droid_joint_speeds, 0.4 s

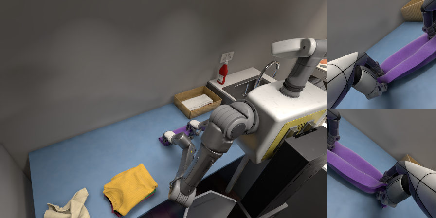R joints 47 17 -105 90 -6 -73 112, 500 63 22, 15 2 -99, 97 17 16, 5, tips 18 43 132, 24 65 135, 6 65 134, -11 62 132. L joints -9 27 -38 105 -26 -53 65, 467 247 21, 16 2 -99, -97 -16 -16, 8, tips 17 -42 132, 24 -65 134, 7 -68 135, -11 -65 132. Torso joints 905. Base. Camera -290 675 1081, 68 -33 -66, -39 -92 5

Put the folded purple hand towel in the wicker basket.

[0.08, 0.06, 0.06, 0.21, 0.08, -0.12, -0.07, 1.00, 0.000, 0.003, 0.000, 0.000, 0.000, 0.000, 0.000, 0.000, 0.000, 0.000, -0.003, -0.002, 0.01, 0.05, 0.02, 0.23, 0.11, -0.18, -0.10, 1.00, 0.000, 0.000, 0.000, 0.000, 0.000, 0.000, 0.000, 0.000, 0.000, 0.000, 0.000, 0.000, 0.002, 0.000, 0.000, 0.000]
